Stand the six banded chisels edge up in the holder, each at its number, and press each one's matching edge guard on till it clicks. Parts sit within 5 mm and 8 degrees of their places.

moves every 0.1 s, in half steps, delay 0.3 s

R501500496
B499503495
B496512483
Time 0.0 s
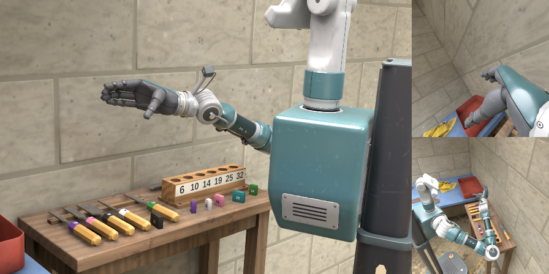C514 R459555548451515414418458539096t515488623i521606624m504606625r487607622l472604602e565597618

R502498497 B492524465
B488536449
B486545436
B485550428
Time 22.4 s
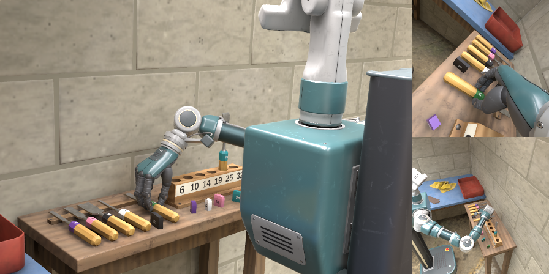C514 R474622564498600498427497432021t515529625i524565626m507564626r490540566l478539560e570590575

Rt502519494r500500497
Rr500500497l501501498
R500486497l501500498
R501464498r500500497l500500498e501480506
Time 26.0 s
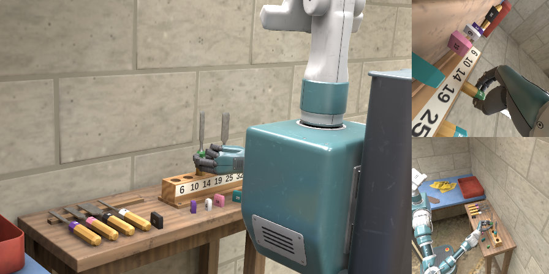C514 R504601596429499571429503430020t514530624i523565625m506565625r490543556l478542551e630607548

Rt500495500i500505500m500504500r500499501l500499501
Rt500495500m500504500r500499502
Rt500496500i500501500r500500505l501498505
Rr500499504l501499504
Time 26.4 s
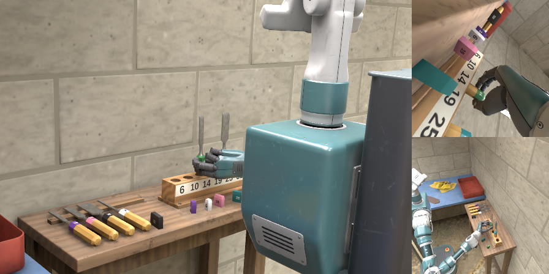C514 R504603596429499571429503430024t515528624i523568625m506567625r490543556l478542551e629609547

Ri500500501r500499507
Rl501499503
R502498494r500499504
R513496483r500500502l500499502
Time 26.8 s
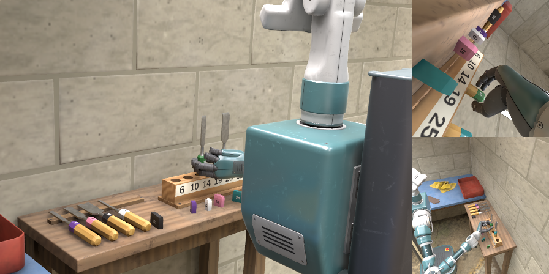C514 R504603596430499571429503430033t514523624i523571625m506571625r490542560l478540555e629609547

R523494470498498499500r500500501l500500502
R521494460495490496500e527484485
R509496459490482490500t501499500i500501500m500501500e517476501
R495496461485476486500e504472518
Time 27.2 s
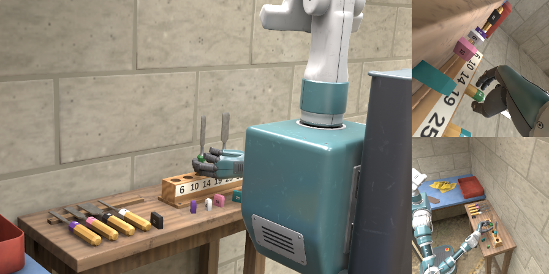C514 R505603595430500571429503430033t514523624i523571626m506571625r490540566l479539558e630609546

R485496461482472481500
R479496461482472481500t500499500
R477496464483474482500
R473498464483478482500
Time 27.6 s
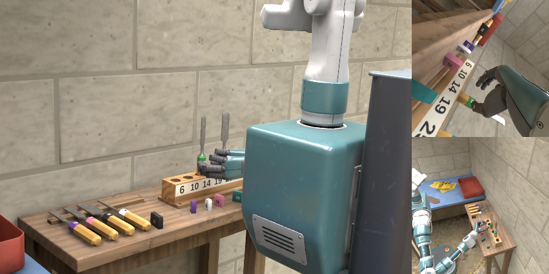C514 R507602587423508563437502422035t515522624i523572626m506572625r490540566l479539559e634604546

R465498460483484479500
R457498457481490475500
R448500452481494472500
R440500446480498470500
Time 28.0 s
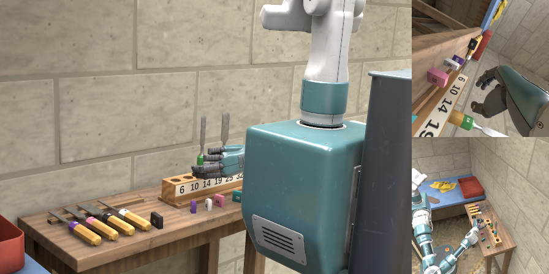C514 R502603580415525546452499412036t515521624i524572626m506572625r490540566l479539559e630598554

R433500443481500465500
R424500438481506462500
R413502435481510460500
R404504428479514456500
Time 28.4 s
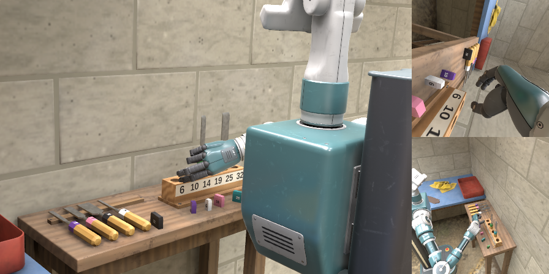C514 R493604570419546538456496410036t515521624i524572626m506572625r490540566l479539559e619596563

R396504425477518452500
R392504424475520450500
R392506424474520449500
R392508424472522451500
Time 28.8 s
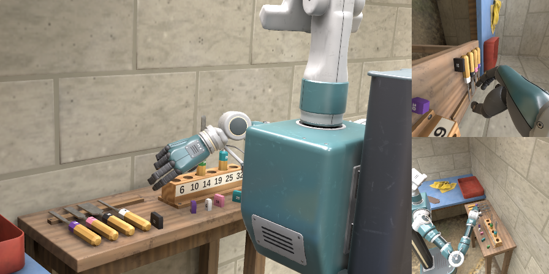C514 R476606558438571534450497413036t515521624i523572626m506572625r490540566l479539559e591599572

R392508424473524454500
R395510426473524456500
R405510434475522460500
R422512447480518467500
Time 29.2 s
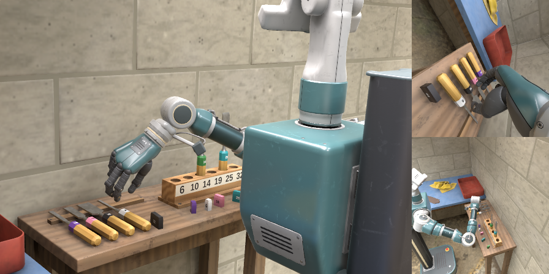C514 R456608543471593525438502421036t515521624i523572626m506572625r490540566l479539559e554594570

R444512461486514476500
R469520478
R487524490497504498500
R498520499
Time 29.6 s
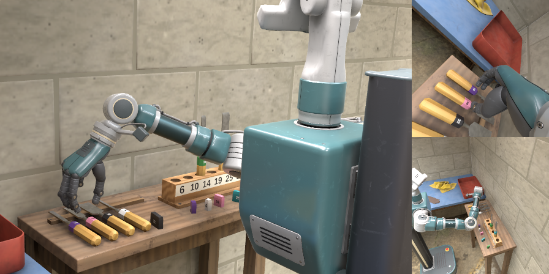C514 R438611529502599511429509430036t515521624i523572626m506572625r490540566l479539559e527588558

R501508498500500500500
hold
hold
hold
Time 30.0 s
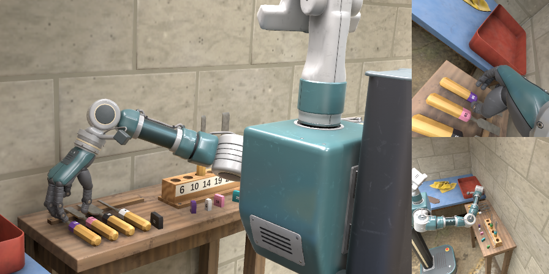C514 R434615526508599506427510433036t515521624i523572626m506572625r490540566l479539559e522588554

hold
hold
R503500500
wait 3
R500516497
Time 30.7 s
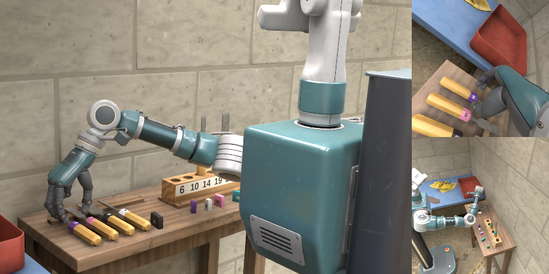C514 R434615527508599507427511433036t515521624i523572626m506572625r490540566l479539559e523588554

R501534496
R502542497
R501532498t500503500i500496500m500497500
R501518498t500508500i500490500m500492500
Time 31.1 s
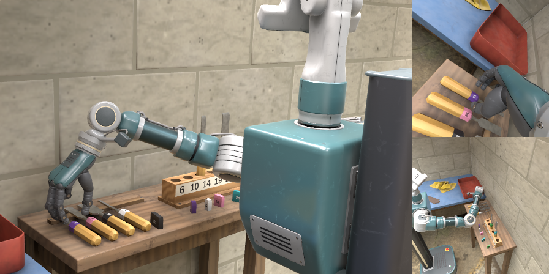C514 R434617527508599507427511433036t515521624i523572626m506572625r490540566l479539559e523588554

R501506498t500511500i500488500m500488500
Rt500510500i500493499m500495500
R501500498t500499500
R501500498t501507497i499495498m500497498r500500499l500500499
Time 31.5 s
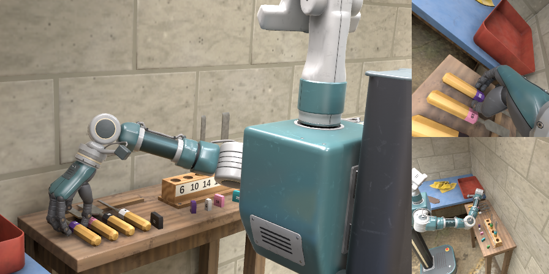C514 R434623527508599507427511433025t515526624i524565626m506567625r490540566l479539559e524592554

Rt501515495i499491497m500493497r500500497l501500498e500494503
Rt502521493i498489497m499491496l501500497
Rr500500497
Rr500500497l501501497
